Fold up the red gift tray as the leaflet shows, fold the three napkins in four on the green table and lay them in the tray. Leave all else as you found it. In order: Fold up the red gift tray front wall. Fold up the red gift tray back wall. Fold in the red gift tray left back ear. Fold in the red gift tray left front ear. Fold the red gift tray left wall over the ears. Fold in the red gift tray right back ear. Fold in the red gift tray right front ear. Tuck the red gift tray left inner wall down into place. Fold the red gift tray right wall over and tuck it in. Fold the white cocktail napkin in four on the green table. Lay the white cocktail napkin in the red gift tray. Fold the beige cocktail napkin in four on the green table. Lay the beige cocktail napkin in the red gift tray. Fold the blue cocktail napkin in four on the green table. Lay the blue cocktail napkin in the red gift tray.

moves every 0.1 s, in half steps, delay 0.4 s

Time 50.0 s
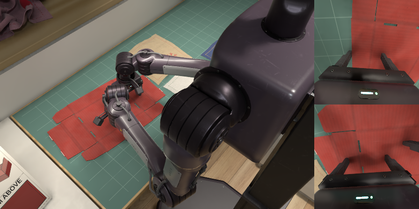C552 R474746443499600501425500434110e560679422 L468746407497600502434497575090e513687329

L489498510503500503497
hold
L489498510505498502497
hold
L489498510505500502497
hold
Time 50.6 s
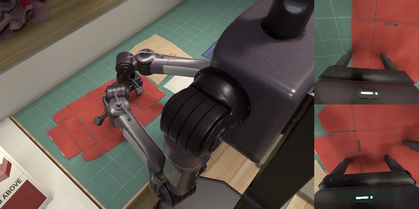C552 R474746443499600501425500434110e560679422 L469746407498600502435497576089e513687329

L489498510503500503497
hold
L489498510503500503497
hold
L487498511506498504497
hold
L489498510503500503500
hold
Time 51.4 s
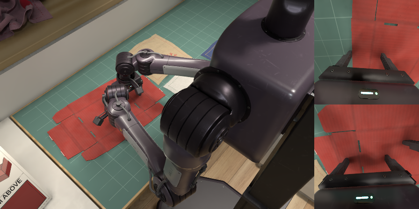C552 R474746443499600501425500434110e560679422 L469746407498600502435497576088e513687329

L488498513503500503497
hold
hold
hold
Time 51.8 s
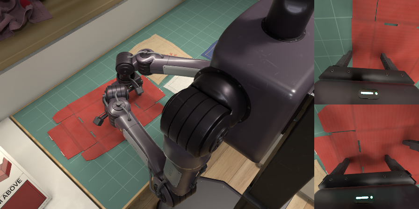C552 R474746443499600501425500434110e560679422 L469746407498600502435497576088e513687329

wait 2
L489496510
L487492511
L487488511
L488484513
L490482512
L490482512
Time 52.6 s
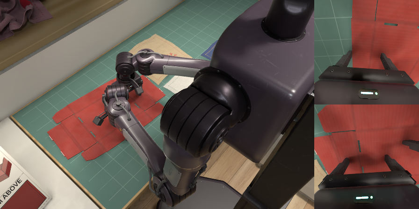C552 R474746443499600501425500434110e560679422 L469746407498600502435497576088e513687329

L490486512505498502497
L490490512
hold
hold
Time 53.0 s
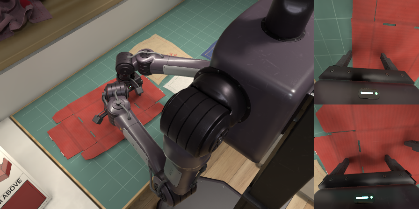C552 R474746443499600501425500434110e560679422 L468744407498600502435497576087e514687329

L490494512503500503497
hold
hold
hold
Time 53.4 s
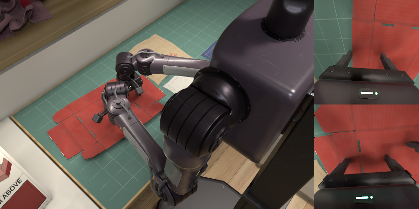C552 R474746443499600501425500434110e560679422 L468743407497600502434497575087e514687329

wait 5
L490492512
L488486513
L487482516505500502497
L485480516
L485482516
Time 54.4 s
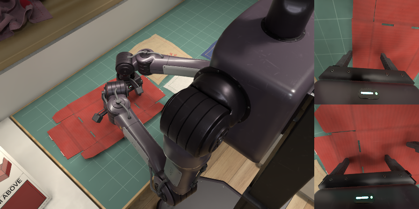C552 R474746443499600501425500434110e560679422 L468743407497600502435497576087e514687329

L485484516
L487490516503498503497
hold
L491500510505500502497
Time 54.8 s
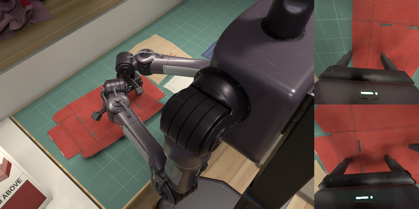C552 R474746443499600501425500434110e560679422 L467739408497600502435497576087e514687331

hold
L491500510505498502497
hold
L491500510503500503497
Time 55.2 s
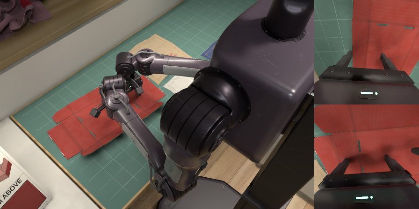C552 R474746443499600501425500434110e560679422 L467738409497600502435497576086e514687332

hold
L491500510505500502497
hold
L491500510503498503497
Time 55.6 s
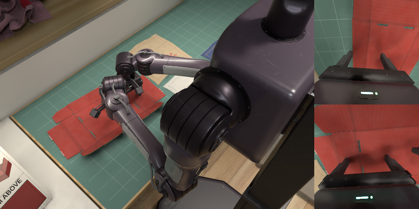C552 R474746443499600501425500434110e560679422 L467738409498600502434497575086e514687332

hold
L491500510505500502497
hold
L491502510503500503497
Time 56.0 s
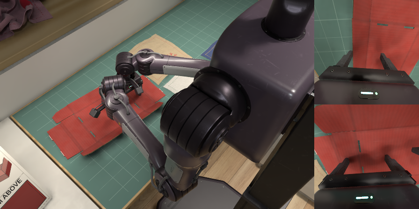C552 R474746443499600501425500434110e560679422 L467738409498600502435497576085e514687332

hold
L491502510505498502497
hold
L491502512506500504497
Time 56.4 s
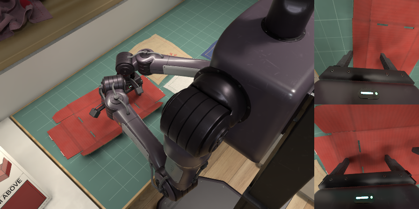C552 R474746443499600501425500434110e560679422 L467738409498600502435497576084e514687333

hold
hold
hold
hold
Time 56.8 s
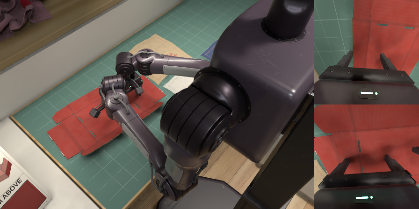C552 R474746443499600501425500434110e560679422 L467738409498600502434497575084e514687332

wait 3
L490500512
L487496516
L485492518
L482492520
L483494517503498503497
L489496510
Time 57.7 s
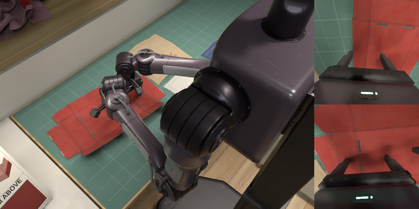C552 R474746443499600501425500434110e560679422 L467737409498600502435497576084e514687332

L491496510500500500497
L491498512500500500497
L491502510
L490504508
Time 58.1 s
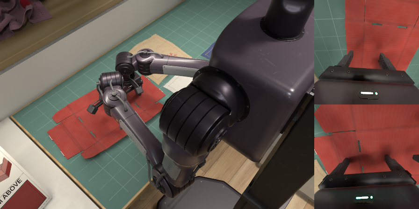C552 R474746443499600501425500434110e560679422 L464736412496600504434495575081e512686335

L490506508
hold
hold
hold
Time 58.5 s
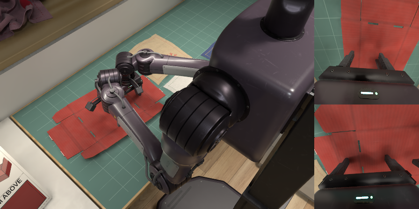C552 R474746443499600501425500434110e560679422 L462735414496600504434495575075e510686337

L504500494503500501500
L508500486
L511498479506502504500
L513498476508502505500
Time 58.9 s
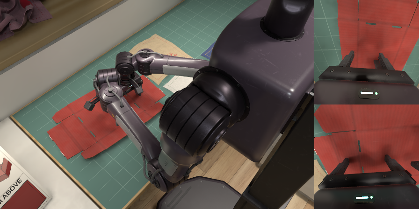C552 R474746443499600501425500434110e560679422 L461736415496600504434495575075e509686338

L513500472509500507500
L512500470509500507500
L512502470510500509500
L511504471512500510500
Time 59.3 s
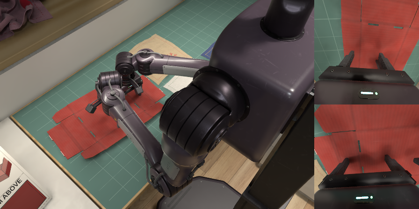C552 R474746443499600501425500434110e560679422 L463735412494600507435490575075e513687331

L511508471513500512500
L509512473513500512500
L503520484512500509500
L499524496508500505500
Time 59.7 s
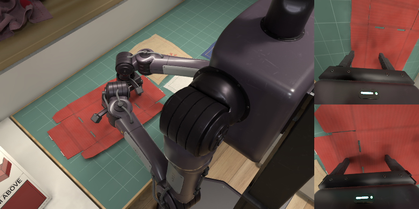C552 R474746443499600501425500434110e560679422 L466735405487598515436480574075e516686317

L499526503506500504500
L499522503
L498512501
hold
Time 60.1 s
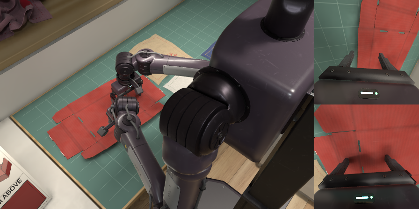C552 R474746443499600501425500434110e560679422 L468738400480595523438469572075e512684305

hold
L498502505
L493500509
L490496512
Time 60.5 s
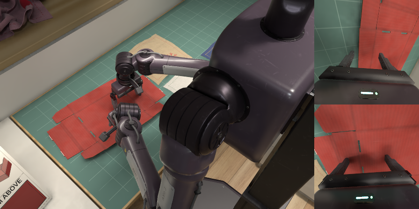C552 R474746443499600501425500434110e560679422 L467742401478594526438466571075e508682302

L488492513
L488490513
L488488513
L485484516
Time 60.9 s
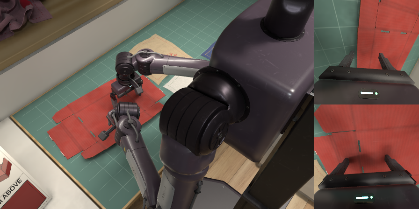C552 R474746443499600501425500434110e560679422 L466742402478594526438466571075e508683304

L482484520
L479486523
R515546488 L475488526
L475490526
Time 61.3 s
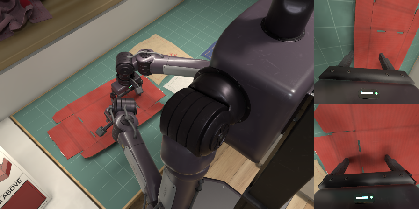C552 R474746443499600501425500434110e560679422 L465739404479595525438467572078e509684308

L477492525
L479494523
L479492523
L480492522
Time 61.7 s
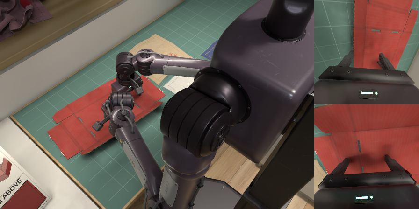C552 R474746443499600502425500434110e560679422 L462736407479595525438468572077e510685312

L480494520
L480494522
L480496522
L480498522
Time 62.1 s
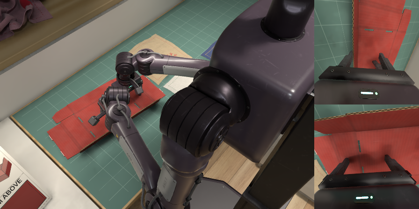C552 R474746443499600501425500434110e560679422 L459734411478594525438467572077e508686317

L480498520
L483498517
L486496514
L491498510
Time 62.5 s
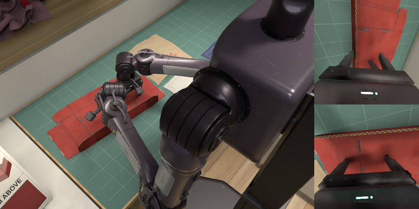C552 R474746443499600501425500434110e560679422 L456734414478594525438467571077e507686320

hold
hold
hold
L499498503
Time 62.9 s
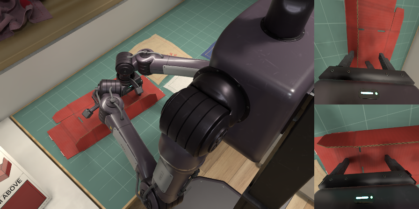C552 R474746443499600501425500434110e560679422 L454734416478594525438467571077e505686323

L502496499503500503500
L506496493
L509496490503498501500
L509498488
L511500490
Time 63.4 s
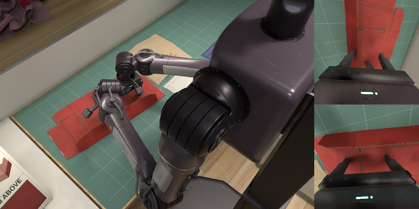C552 R474746443499600501425500434110e560679422 L454734416478594525438467571076e505686323

L510500488
L510502488
L507500491
L506500493
